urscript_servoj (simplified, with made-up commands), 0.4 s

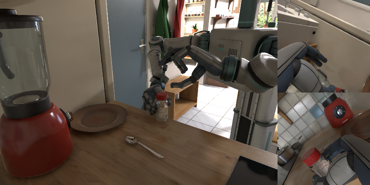R joints 88 50 67 121 -52 21 23, 479 80 60, -10 97 -22, 99 10 1, 40, tips 15 18 122, 21 74 123, 4 73 123, -12 73 120, -28 75 108. L joints 92 100 88 133 31 -12 -133, 507 191 210, 76 -42 -50, -23 55 -81, 56, tips 15 -12 122, 24 -83 123, 6 -83 123, -9 -31 78, -19 -32 70. Torso joints 785. Camera 744 640 346, -29 -89 -36, -95 32 -3
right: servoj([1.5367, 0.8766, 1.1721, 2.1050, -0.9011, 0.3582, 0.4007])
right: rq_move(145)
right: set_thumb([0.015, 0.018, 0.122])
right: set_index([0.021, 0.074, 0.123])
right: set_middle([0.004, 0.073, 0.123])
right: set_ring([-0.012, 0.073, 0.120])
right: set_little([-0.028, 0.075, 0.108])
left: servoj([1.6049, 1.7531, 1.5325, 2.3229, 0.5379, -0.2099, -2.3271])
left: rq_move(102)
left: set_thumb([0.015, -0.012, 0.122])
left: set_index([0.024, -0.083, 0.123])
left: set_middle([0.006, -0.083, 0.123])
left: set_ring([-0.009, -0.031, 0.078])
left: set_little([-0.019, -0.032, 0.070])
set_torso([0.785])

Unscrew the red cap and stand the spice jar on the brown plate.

right: rq_move(197)
right: set_thumb([0.018, 0.051, 0.111])
right: set_index([0.020, 0.054, 0.119])
right: set_middle([0.005, 0.055, 0.118])
right: set_ring([-0.012, 0.066, 0.120])
right: set_little([-0.028, 0.068, 0.108])
left: servoj([1.4082, 1.6360, 1.7476, 2.1724, 0.1676, -0.5460, -1.8426])
left: rq_move(101)
left: set_ring([-0.009, -0.031, 0.077])
left: set_little([-0.018, -0.032, 0.071])
